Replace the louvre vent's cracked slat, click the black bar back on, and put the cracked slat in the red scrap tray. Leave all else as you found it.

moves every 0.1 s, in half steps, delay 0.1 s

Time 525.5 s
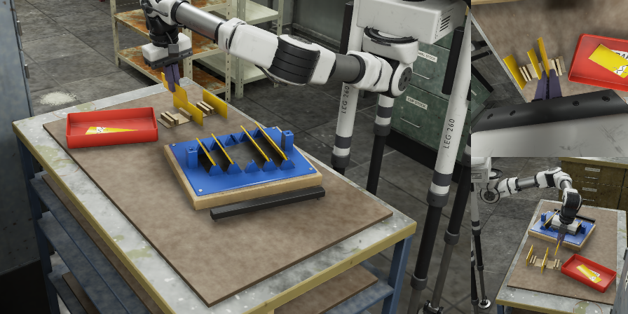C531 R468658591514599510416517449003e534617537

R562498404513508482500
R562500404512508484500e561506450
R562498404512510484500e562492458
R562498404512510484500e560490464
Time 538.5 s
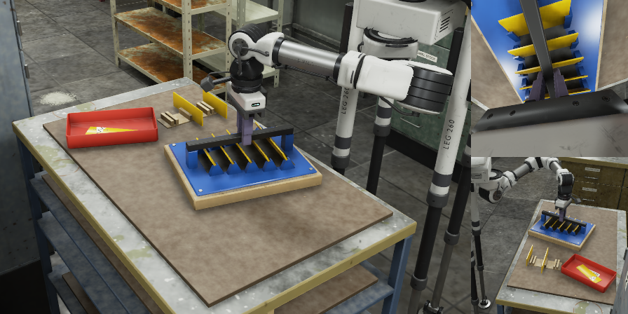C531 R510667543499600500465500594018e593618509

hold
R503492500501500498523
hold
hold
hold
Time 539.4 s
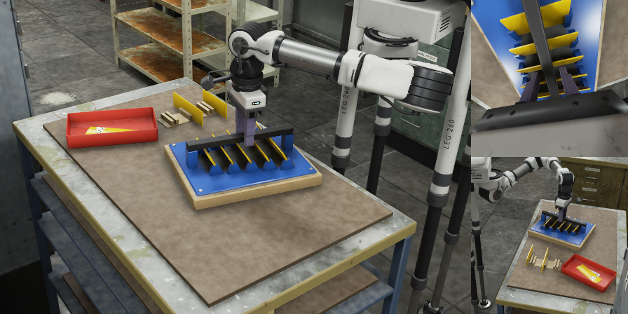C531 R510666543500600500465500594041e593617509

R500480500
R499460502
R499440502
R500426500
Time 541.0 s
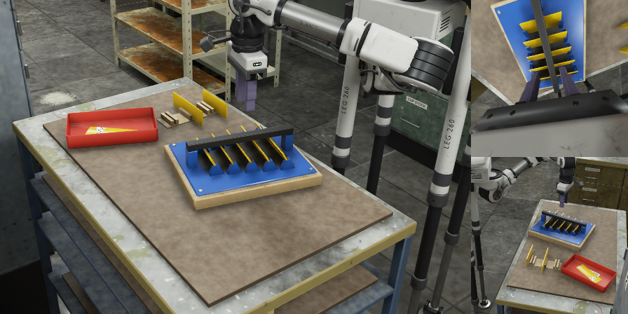C531 R510645543500600500465500594041e592608513

hold
hold
hold
hold
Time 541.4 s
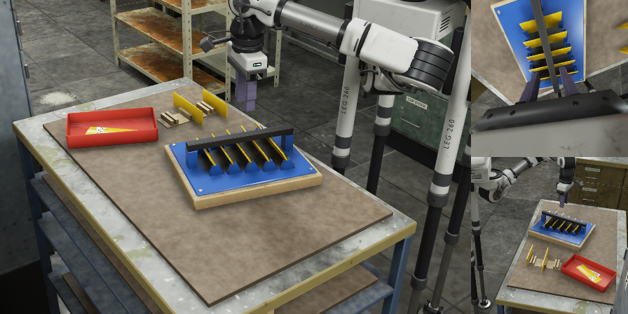C531 R510645543500600500465500594041e592608513

hold
hold
hold
hold
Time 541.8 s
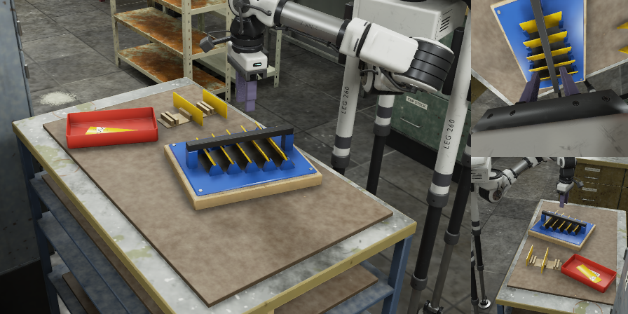C531 R510645543500600500465500594041e592608513

done
